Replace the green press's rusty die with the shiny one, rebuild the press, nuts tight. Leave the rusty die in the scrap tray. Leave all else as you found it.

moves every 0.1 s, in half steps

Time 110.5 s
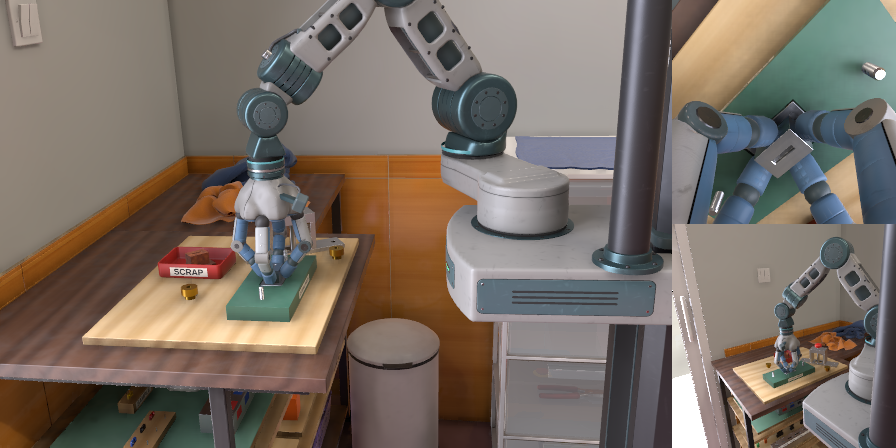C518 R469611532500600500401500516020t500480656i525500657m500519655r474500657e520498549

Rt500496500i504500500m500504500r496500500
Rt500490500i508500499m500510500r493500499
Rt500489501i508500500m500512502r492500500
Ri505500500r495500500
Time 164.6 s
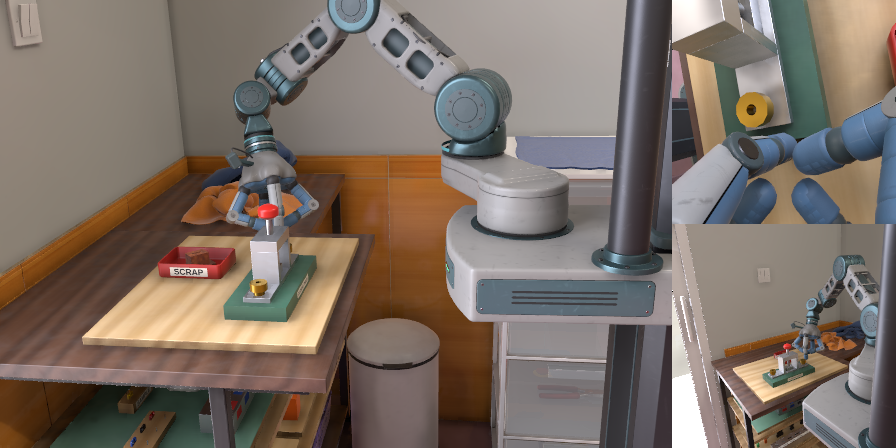C518 R469608562516587453472550582001t500501657i521500625m500521625r480500625e511509583

Rt500499500
hold
hold
R498500499
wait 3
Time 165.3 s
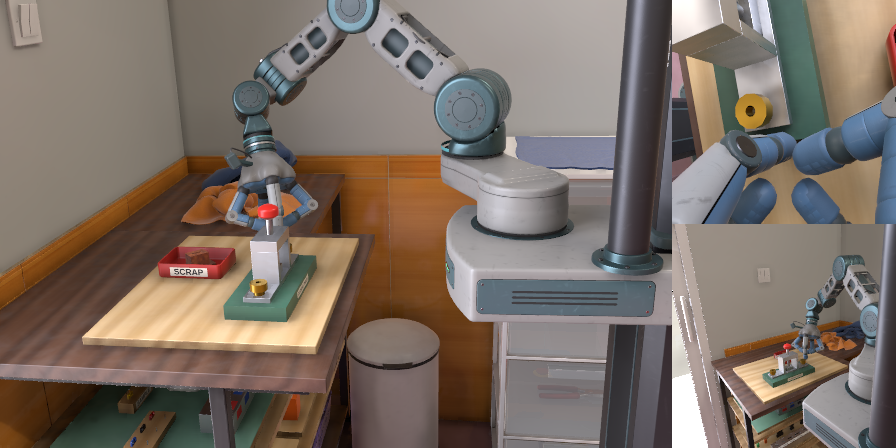C518 R469608562516587453471550582002t500500657i521500625m500521625r480500625e510509583

R515500486
R532500474
R541500469
R537500468e528486486
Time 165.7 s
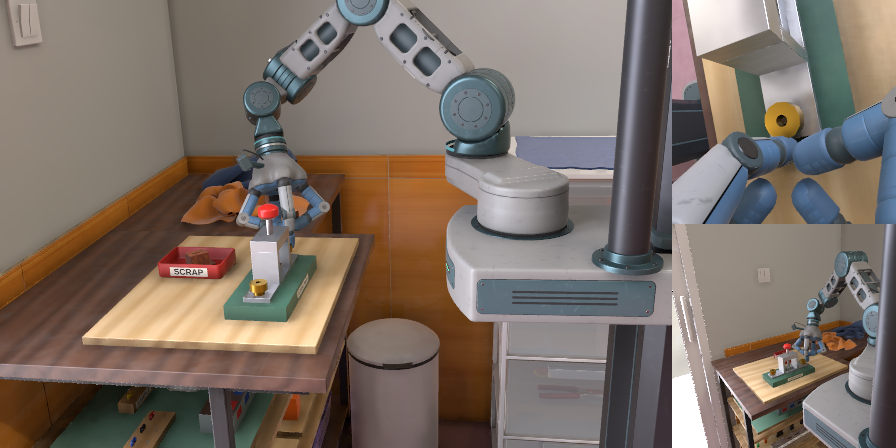C518 R475608558516587453472550582000t500504655i521500625m500521625r480500625e514506581

R517500460t500498501
R495500454t500497502
R469500459t500496503
R446500472t500496503
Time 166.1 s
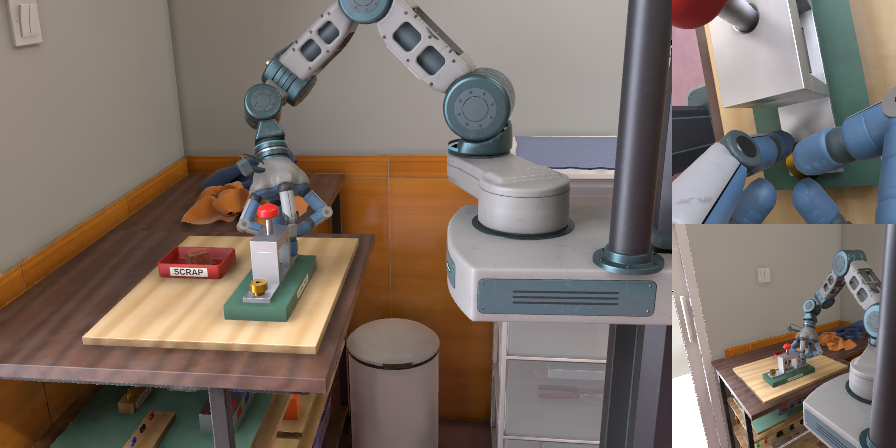C518 R474608549517587453471550582004t500497659i521500625m500521625r480500625e514505577

R444500501t500500501
R458500526
R483500540t500501499
R502502544t500501499
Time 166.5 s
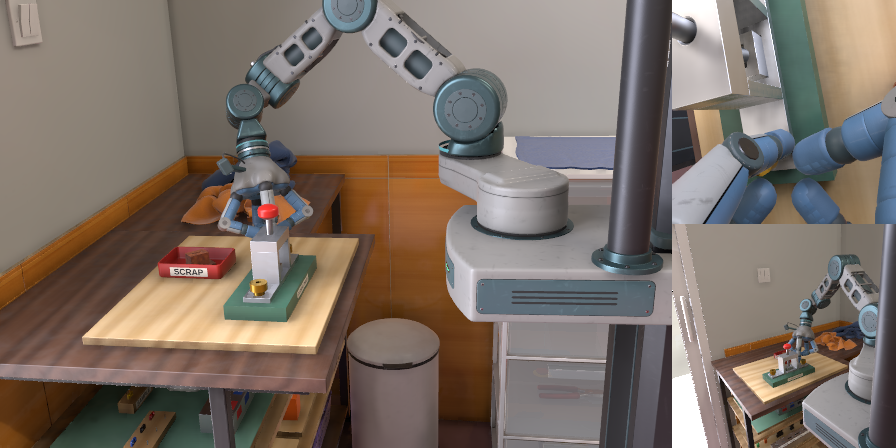C518 R467609554517587453471550582004t500497659i521500625m500521625r480500625e508508578

R512500547t500501499
R517500548t500503499
R510500530t500502499
hold
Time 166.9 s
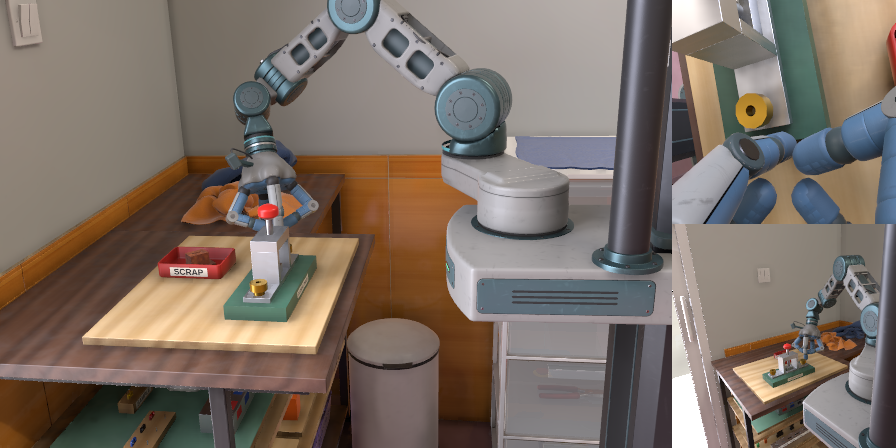C518 R469609562516587453472550582001t500500658i521500625m500521625r480500625e511509583

R498500499
hold
R498500496
R487500475
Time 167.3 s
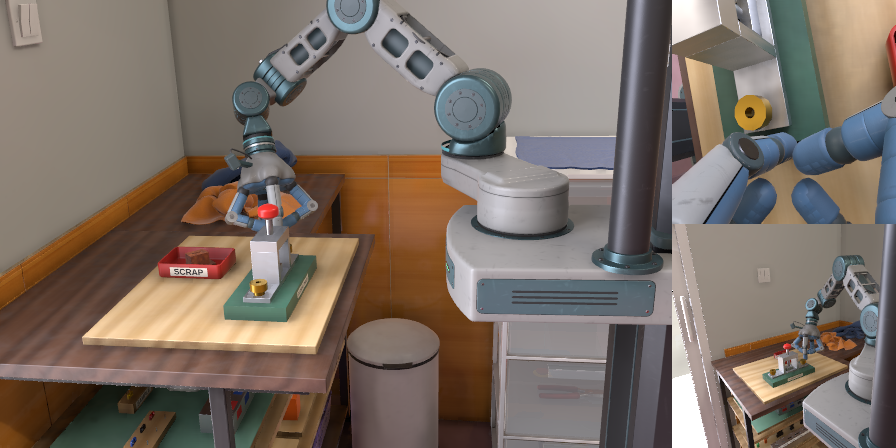C518 R468609561516587453472550582001t500501657i521500625m500521625r480500625e510509583

R483498457
R521498479e519492492
R560500513
R536500532t500498501
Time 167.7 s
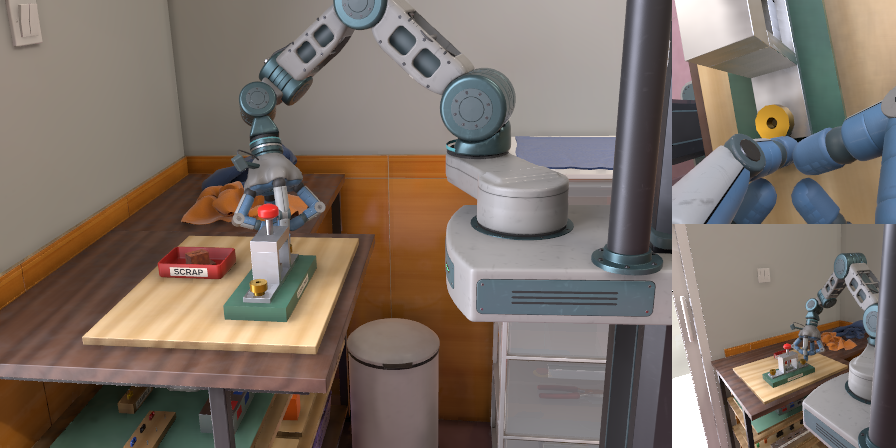C518 R474608559516587453472550582000t500502657i521500625m500521625r480500625e513507581

R477500523t500496502
R450502490
R468500466
R520498480
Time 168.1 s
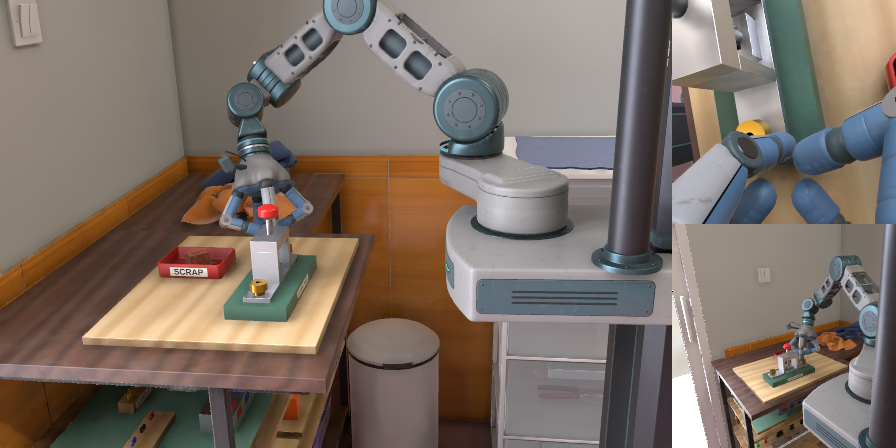C518 R467608556517587453471550582002t500500658i521500625m500521625r480500625e509509581

R559500512
R536500532t500499501
R479500521t500496502
R450502490t500499500
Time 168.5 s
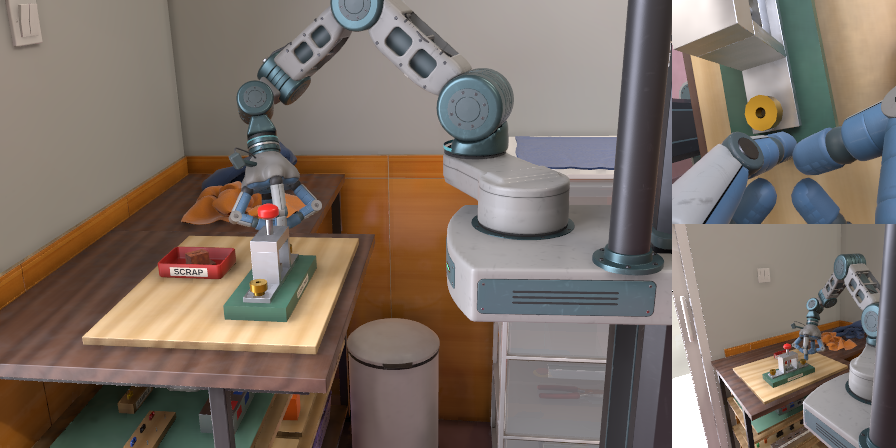C518 R469608561516587453471550582002t500500658i521500625m500521625r480500625e512508582

R468502463
R523498480e516494492
R559500512e548488509
R536500532t500499501
